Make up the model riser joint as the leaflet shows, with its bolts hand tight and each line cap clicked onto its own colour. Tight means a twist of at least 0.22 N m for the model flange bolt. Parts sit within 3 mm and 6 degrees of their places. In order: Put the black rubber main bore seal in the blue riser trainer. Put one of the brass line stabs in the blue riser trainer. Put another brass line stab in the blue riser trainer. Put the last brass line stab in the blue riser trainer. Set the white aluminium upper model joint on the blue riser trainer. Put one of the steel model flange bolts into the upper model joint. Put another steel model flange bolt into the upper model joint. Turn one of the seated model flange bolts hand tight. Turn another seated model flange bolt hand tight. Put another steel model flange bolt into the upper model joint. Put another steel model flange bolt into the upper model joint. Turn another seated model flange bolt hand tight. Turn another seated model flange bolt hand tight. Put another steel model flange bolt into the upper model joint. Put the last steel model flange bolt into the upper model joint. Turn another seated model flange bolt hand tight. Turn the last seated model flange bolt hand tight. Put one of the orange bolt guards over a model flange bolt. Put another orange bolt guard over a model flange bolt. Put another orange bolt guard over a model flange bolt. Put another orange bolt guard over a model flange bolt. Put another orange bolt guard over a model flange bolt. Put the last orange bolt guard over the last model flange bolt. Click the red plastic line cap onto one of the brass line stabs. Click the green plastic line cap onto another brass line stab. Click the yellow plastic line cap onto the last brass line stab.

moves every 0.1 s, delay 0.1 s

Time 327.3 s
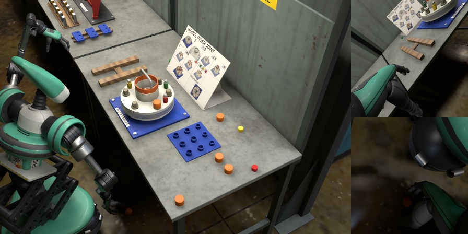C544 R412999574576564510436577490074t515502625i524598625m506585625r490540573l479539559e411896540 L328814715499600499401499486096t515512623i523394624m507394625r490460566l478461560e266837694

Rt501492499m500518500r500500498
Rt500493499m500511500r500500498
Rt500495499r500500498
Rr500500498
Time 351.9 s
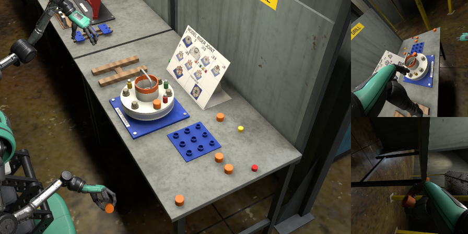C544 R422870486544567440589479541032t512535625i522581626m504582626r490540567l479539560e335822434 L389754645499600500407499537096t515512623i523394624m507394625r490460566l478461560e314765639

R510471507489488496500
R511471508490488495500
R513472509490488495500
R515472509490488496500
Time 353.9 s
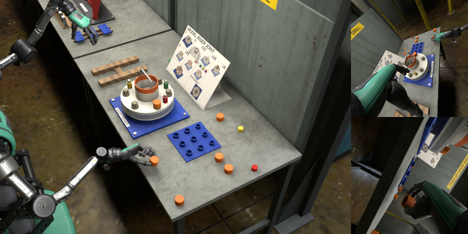C544 R473835521587524456545500589032t512535625i522581626m504582626r490540567l479539560e370818453 L389754645499600500407499537096t515512623i523394624m507394625r490460566l478461560e314765639

R506508506
R503504503
hold
hold
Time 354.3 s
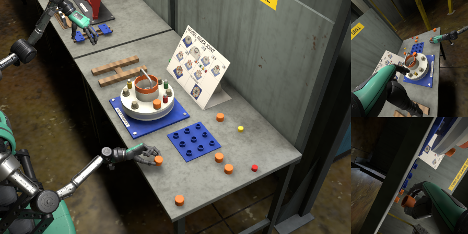C544 R476839524587524457544500590032t512535625i522581626m504582626r490540567l479539560e371819458 L389753645499600500407499537096t515512623i523394624m507394625r490460566l478461560e314765639

hold
hold
hold
R499500499
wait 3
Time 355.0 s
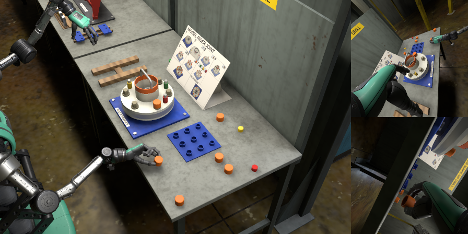C544 R476839524587524457544500590032t512535625i522581626m504582626r490540567l479539560e371819458 L389753645499600500407499537096t515512623i523394624m507394625r490460566l478461560e314765639

R500500500
R500503500499500500500
R500505500
R500506500
R499505500
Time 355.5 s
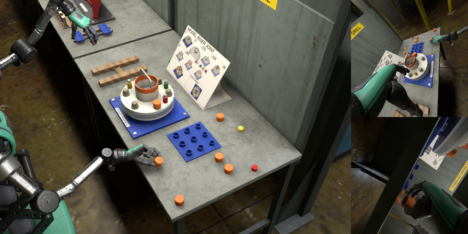C544 R476841524587524457544500590032t512535625i522581626m504582626r490540567l479539560e371819458 L389753645499600500407499537096t515512623i523394624m507394625r490460566l478461560e314765639

R499505500
R500505500
R500505499
R500504499
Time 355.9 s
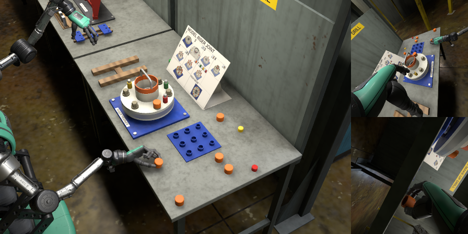C544 R476843524587524457544500590032t512535625i522581626m504582626r490540567l479539560e370820459 L389753645499600500407499537096t515512623i523394624m507394625r490460566l478461560e314765639

R500503500
R500503500
R500503500
hold
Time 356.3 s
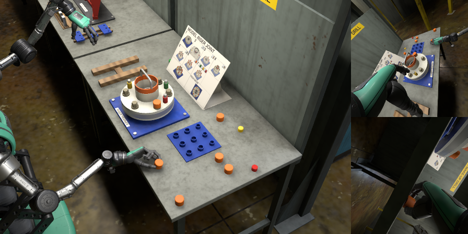C544 R476845524587524457544500590032t512535625i522581626m504582626r490540567l479539560e370820459 L389753645499600500407499537096t515512623i523394624m507394625r490460566l478461560e314765639

R500501500
R499502500
R499502500
R500502500
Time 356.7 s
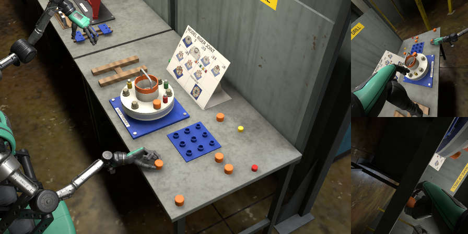C544 R476846524587524457544500590032t512535625i522581626m504582626r490540567l479539560e369821460 L389753645499600500407499537096t515512623i523394624m507394625r490460566l478461560e314765639

R500502500
R500503500
R500503500
R500499500
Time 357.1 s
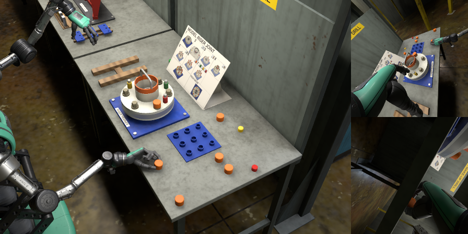C544 R476847524587524457544500590032t511535625i522580626m503582626r490540567l479539560e369821460 L389753645499600500407499537096t515512623i523394624m507394625r490460566l478461560e314765639

R500499499t504505499i499498500
Rt507511497i498497499m500493499
Rt509514496i497495499m500492499
Rt508517495i497493499
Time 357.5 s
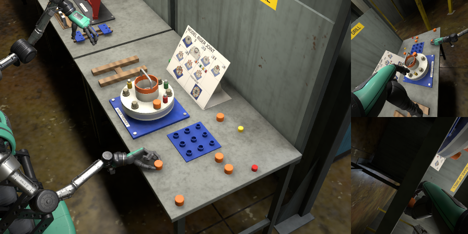C544 R476847524587524457544500590032t515534625i521581625m503581626r490540567l479539560e369821460 L389754645499600500407499537096t515512623i523394624m507394625r490460566l478461560e314765639

Rt505520494i498491499
Rt502515496i500492499m500494499
Rt500506499i501497500m500498500
Rt499499500i501500500m500501500
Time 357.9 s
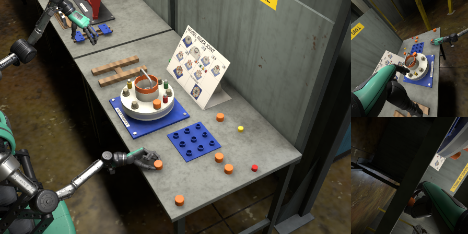C544 R476846523587524457544500590031t518535626i519581625m502581626r490540567l479539560e369821460 L389753645499600500407499537096t515512623i523394624m507394625r490460566l478461560e314765639

Rt500498500i500501500m500501500
Rt500498500i500502500m500502500
Rt501498499i500503500m500502500
Rt500494499i500505500m500505499
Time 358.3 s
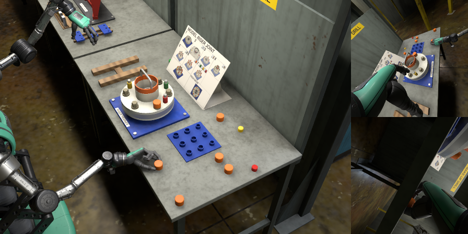C544 R476847524587524457544501590036t517532626i519583625m502583626r490540567l479539560e369821460 L389753645499600500407499537096t515512623i523394624m507394625r490460566l478461560e314765639

Rt499486499i502511500m502509499
Rt499479500i503513501m503514500r500500499
Rt498474499i503513500m503516499
Rt499476500i502508500m502514500
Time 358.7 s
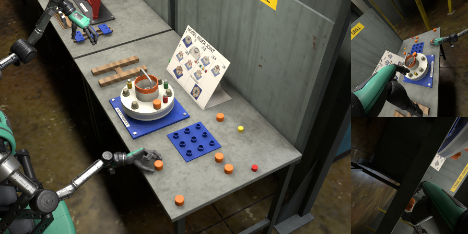C544 R476847524587524457544500590065t516516625i522597626m505595626r490540567l479539560e369821460 L389753645499600500407499537096t515512623i523394624m507394625r490460566l478461560e314765639

Rt499480499i501505499
Rt500485498i501504499
Rt500491498i502505498
Ri502507498
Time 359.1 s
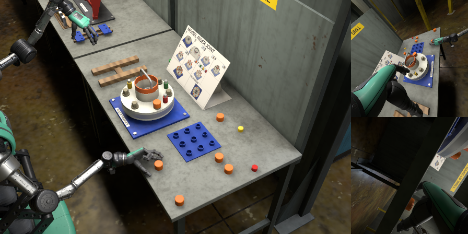C544 R476846524587524457544500590096t515491624i523602626m506606626r490540567l479539560e369821460 L389753645499600500407499537096t515512623i523394624m507394625r490460566l478461560e314765639

Ri502507498
Ri502503499
R500498500t500506501i501492501m500494499
R500494500t500511502i500487502m500489500
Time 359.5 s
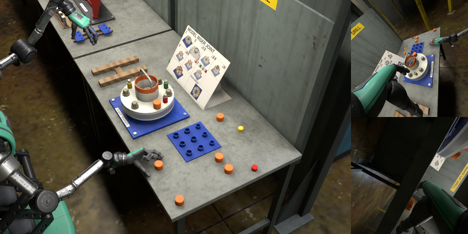C544 R476846524587524457544500590096t515488623i524607624m506606626r490540567l479539560e369821460 L389753645499600500407499537096t515512623i523394624m507394625r490460566l478461560e314765639

R501487500t500512501i500488501m500489500
R501481500t500513500i500488500m500488500
R501478499502501503500t500510500i500489500m500488500
R502479499505502507500t500511500i500489500m500488500
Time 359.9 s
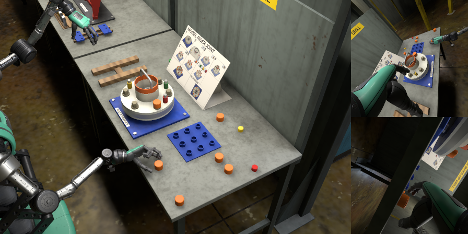C544 R476841524587524457544500590072t515504625i524590625m506591625r490540567l479539560e370820459 L389753645499600500407499537096t515512623i523394624m507394625r490460566l478461560e314765639

R503482500509503512500t500506500i500498500m500498500r500501499
R503486500512505516500t501516499i499493500m500494499r500501498l500500498
R504489500514506519500t500502500i500498500m500497500r500501500l501500500
R504491500515505520500t500506499i500495499m500494499r500500499
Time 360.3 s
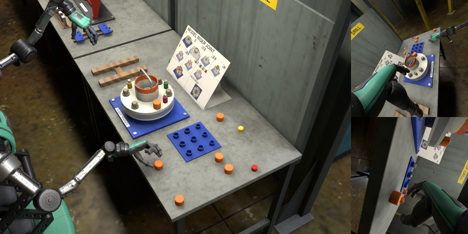C544 R477835524578546457550497587050t516517624i523581626m506582625r490540565l478539559e374816458 L389753645499600500407499537096t515512623i523394624m507394625r490460566l478461560e314765639

R505493500515505520500t499495500i500501500m501500500r500500501l500500501
R505494499515506520500i500501500
R505495499515506520500
R505497499515506521500
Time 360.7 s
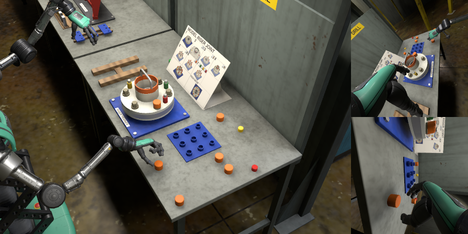C544 R478833524557575465558494581052t515514624i524581625m507581625r490540566l478539559e379812461 L389753645499600500407499537096t515512623i523394624m507394625r490460566l478461560e314765639

R505499500515505521500
R505500499515505520500
R505500499515506520500
R505500498515506520500
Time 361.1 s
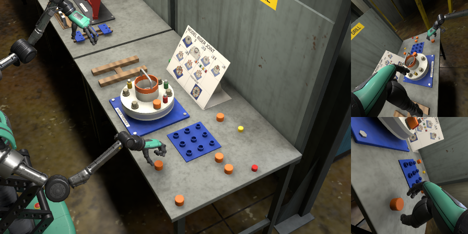C544 R480833524529594481566495575053t515513624i524581625m507581625r490540566l478539560e384809467 L389753645499600500407499537096t515512623i523394624m507394625r490460566l478461560e314765639

R504501498513505518500
R503502499511504515500
R503502500507503510500
R501501500504502506500
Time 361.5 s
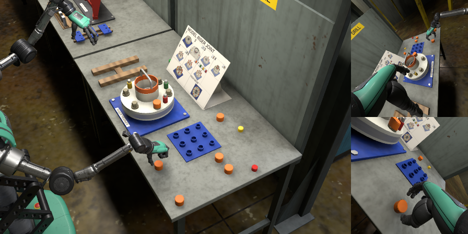C544 R480834524504600497571499570053t515513624i524581625m507581625r490540566l478539560e388804472 L389753645499600500407499537096t515512623i523394624m507394625r490460566l478461560e314765639

R500500499502501503500
R500500499
hold
hold
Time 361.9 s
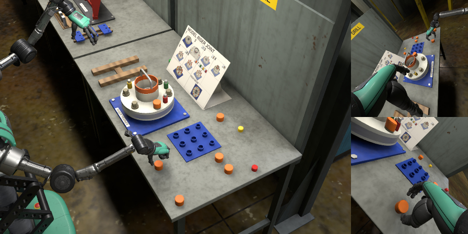C544 R481834524500600500572500569053t515513624i524581625m507581625r490540566l478539560e389802474 L389753645499600500407499537096t515512623i523394624m507394625r490460566l478461560e314765639

hold
R501508501
R502516501
R502520501
R501519501
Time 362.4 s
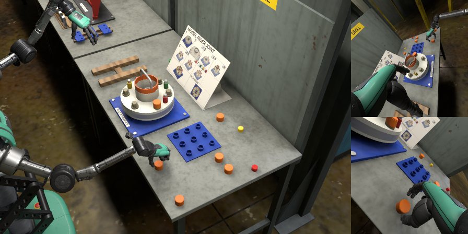C544 R481839524500600500572500569053t515513624i524581625m507581625r490540566l478539560e389803475 L389753645499600500407499537096t515512623i523394624m507394625r490460566l478461560e314765639

R500515501
R499510500
hold
hold
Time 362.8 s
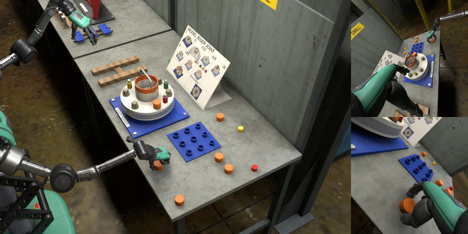C544 R481844525500600500572500569053t515513624i524581625m507581625r490540566l478539560e388804476 L389753645499600500407499537096t515512623i523394624m507394625r490460566l478461560e314765639

R500499500
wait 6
R500500500t500506500i500494500m500495500
Rt500512500i500489500m500489500
R500501501t500512500i500488500m500488500
Rt500504500i500498500m499499500
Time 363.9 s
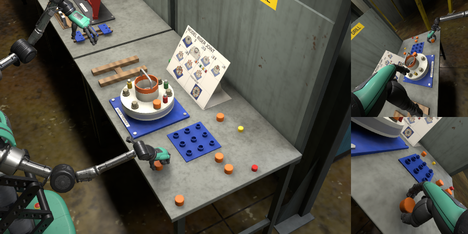C544 R481845525500600500572500569043t515518624i524575625m507576625r490540566l478539560e388804476 L389753645499600500407499537096t515512623i523394624m507394625r490460566l478461560e314765639

R500501500t501514497i499495499m499495498r500500498l501500498
Rt503526492i499490497m499490496r500500497
Rt503529490i499486496m500486495l501501497
Ri498484496m500485495r500500497
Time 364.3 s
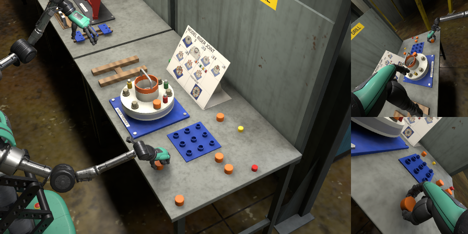C544 R481845525500600500572500569033t515524624i524571625m506572625r490540565l479539558e388804476 L389753645499600500407499537096t515512623i523394624m507394625r490460566l478461560e314765639

R500499500t501519495i498488497m500488497r500500497l501500498
Rt501516496i498490498m500490498r500500497l500500498
R500498500t501516496m500491498r500500497l500500498
R500497500t501515497i499491499m500492498l500500498
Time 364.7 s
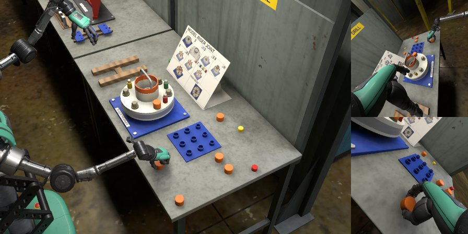C544 R481845525500600500572500569032t515524624i524571625m506572625r490540561l479540555e388804476 L389753645499600500407499537096t515512623i523394624m507394625r490460566l478461560e314765639

R499493500t501514497i499492499r500501497l500501498
R497487502500501500500t500513497i499493498m500493498l500501498
R488478511500504500500t500513497i499494498m500494498r500501498l500501498
R479472521500507500500t500512497r500501498
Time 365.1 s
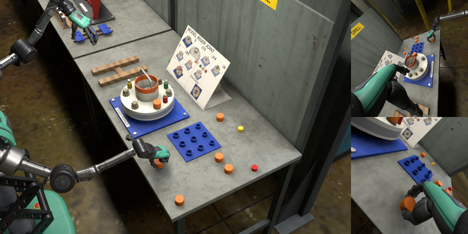C544 R480841526500600500573500568033t515523624i524570625m506571625r490541558l478541552e388804475 L389753645499600500407499537096t515512623i523394624m507394625r490460566l478461560e314765639

R473471527500508500500l500501499
R472473527500508500500t501515497i499492499m500492498r500501499
R475479524500508500500t502519495i499491498m500491497r499502499
R480485520500506500500t502521494i499490498m500490497
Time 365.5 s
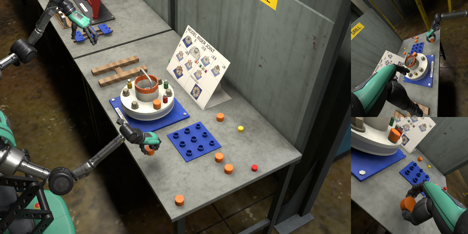C544 R469829537501600500580500559033t514523624i524570625m506571625r490542556l478542551e386808475 L389753645499600500407499537096t515512623i523394624m507394625r490460566l478461560e314765639

R487493513500504501500
R493499507t502519495
R497501503
hold
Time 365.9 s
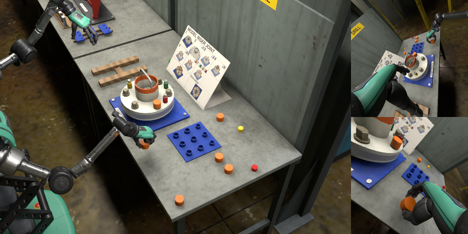C544 R464827542500600500583500555032t515524624i524570625m506571625r489543556l478542551e385809477 L389753645499600500407499537096t515512623i523394624m507394625r490460566l478461560e314765639

hold
Rt501518496i498491498m500491498 B502499500
B506498500
B513496501
Rt501517496 B519494502
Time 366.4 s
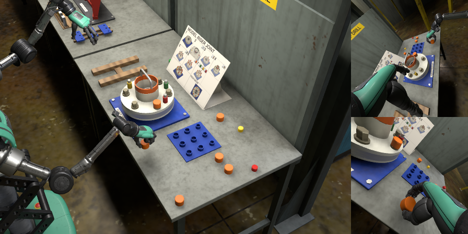C544 R465827542500600500583500555032t515524624i524570625m506571625r489543556l478542551e386809477 L389753645499600500407500537096t515512623i523394624m507394625r490460566l478461560e315765639

R502502501 B525491502
Rt501516496i499492498m501492497 B530490502
Rt501515496 B533489502
B535489502
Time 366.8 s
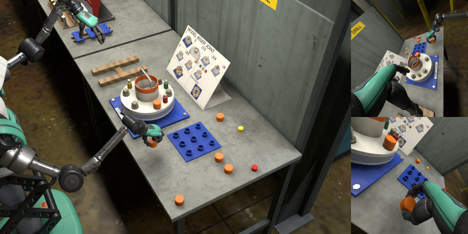C544 R476827545500600500583500556032t515524624i524570625m506571625r489543556l478542551e396809480 L400753648499600500407499537096t515512623i523394624m507394625r490460566l478461560e325765641

B535488502
Rt501517496 B534488502
Rt502519495 B532489502
Ri498492498 B528491502
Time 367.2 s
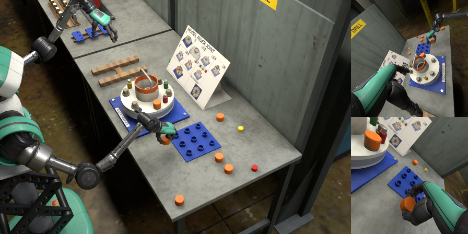C544 R491828549500600500583500556032t514523624i524570625m507571625r489543556l478542551e412809483 L414754651499600500407499536096t515512623i523394624m507394625r490460566l478461560e339765644

B523493502
Ri498491498m499491497 B517495501
Rt502519495 B510497501
hold
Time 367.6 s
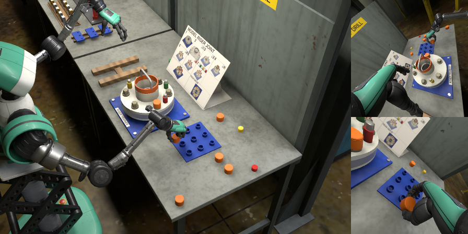C544 R501828551500600500582501557032t515524624i523570625m507571625r489543556l478542551e422809485 L424754654499600500407499536096t515512623i523394624m507394625r490460566l478461560e349765646

hold
hold
hold
hold
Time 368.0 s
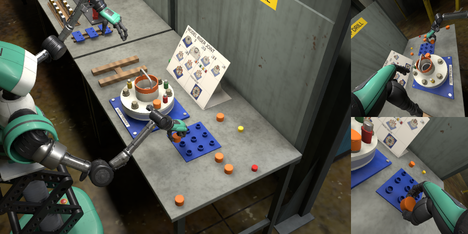C544 R502827552500600500582500557032t515524624i523570625m506571625r489543556l478542551e423809486 L424753654499600500407499536096t515512623i523394624m507394625r490460566l478461560e350765646

hold
hold
hold
R492493506500502500500
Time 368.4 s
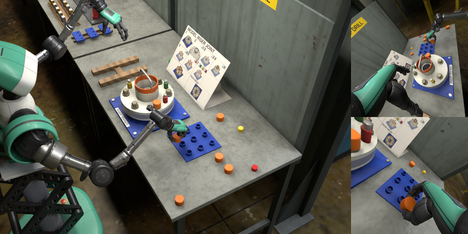C544 R502827552500600500582500557032t515524624i523570625m506571625r489543556l478542551e423809486 L425754654499600500407499536096t515512623i523394624m507394625r490460566l478461560e350765646

R484487514500505500500
R473483525500508500500
R465481532500510500500
R461480536500511500500
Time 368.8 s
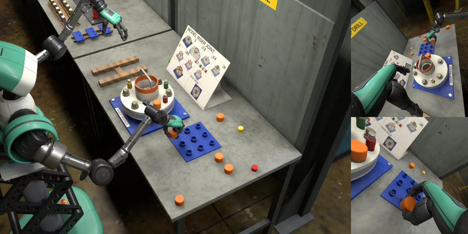C544 R496823557500600500586500551032t515524624i523570625m506571625r489543556l478542551e423810488 L425753654499600500407499536096t515512623i523394624m507394625r490460566l478461560e350765646

R460480536500512500500
R460481537500512500500
R460482537500511500500e500492529
R459483537500511500500t501520495i499490498e506483524
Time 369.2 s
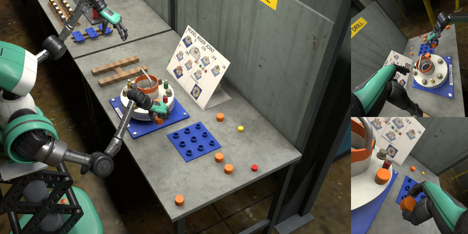C544 R479815573500600500593500536032t515524624i523570625m506571625r489543556l478542551e421811500 L425753654499600500407499536096t515512623i523394624m507394625r490460566l478461560e350765646

R459483537500512500500e510476523
R459484537500512500500e510472526
R461486535500511501500e508471529
R466489531500509501500e504473526
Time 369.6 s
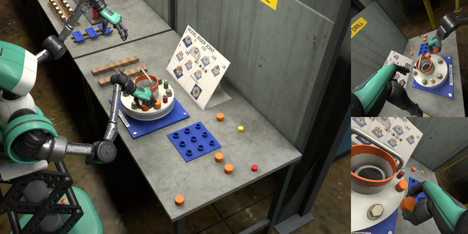C544 R462809588501600500598499519032t514524624i524570625m506571625r489543556l478542551e424802510 L425753654499600500407499536096t515512623i523394624m507394625r490460566l478461560e350765646

R473493524500508500500t501518495m501491497e502477522
R482498516500505500500e501485514
R489502509500503501500e500493507
hold
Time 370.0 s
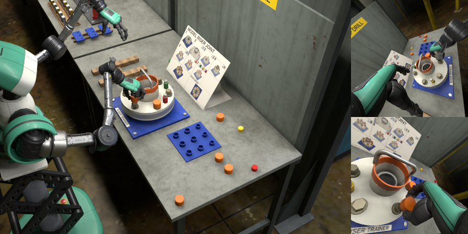C544 R450806599501600500600499507032t514524624i524570625m507571625r489543556l478542551e425793519 L425754654499600500407499536096t515512623i523394624m507394625r490460566l478461560e350765646

hold
hold
hold
hold
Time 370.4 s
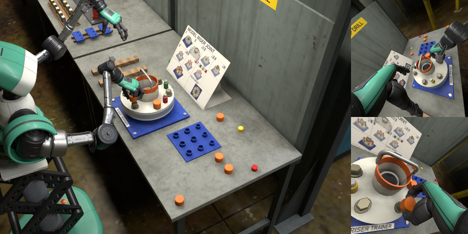C544 R449807600500600500600500506032t514523624i524570625m507571625r489543556l478542551e425792520 L425753654499600500407499536096t515512623i523394624m507394625r490460566l478461560e350765646

R500501500
R500503500e502498497
R500505500e504496496
R501505500e504496495
R501505500e503497496
